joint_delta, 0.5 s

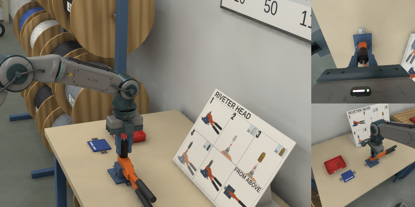R joints -1 48 -16 65 12 69 93, 697 -83 951, 0 0 -100, 95 -31 0, 26. Torso joints 487. Camera -161 -1103 1703, 64 66 -40, 73 -68 6

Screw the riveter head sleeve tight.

R501500502500498500493534
